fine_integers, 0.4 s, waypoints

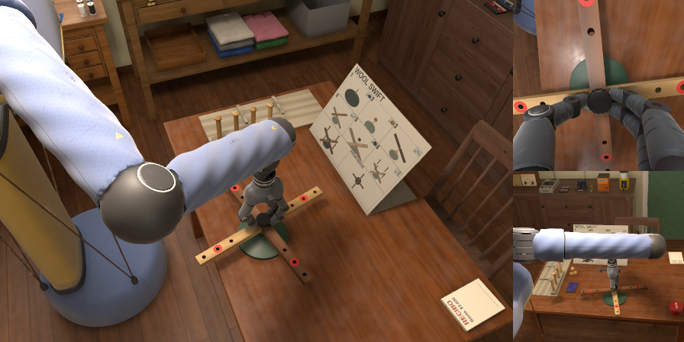R 590 -483 863, 0 -1 -100, 100 9 0, 33, tips 0 -29 177, 15 27 178, -15 27 178. Base. Camera 338 -1143 1917, 21 61 -77, 95 -32 1
58994,-48260,86301,21168,23158,-100,3308,0,-2863,17655,1517,2698,17820,-1517,2693,17776,0,0,0

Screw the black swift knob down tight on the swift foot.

58868,-48007,86301,28290,13520,-118,1866,0,-2084,17366,1517,1939,17627,-1517,2125,17624,-3,-2,-4
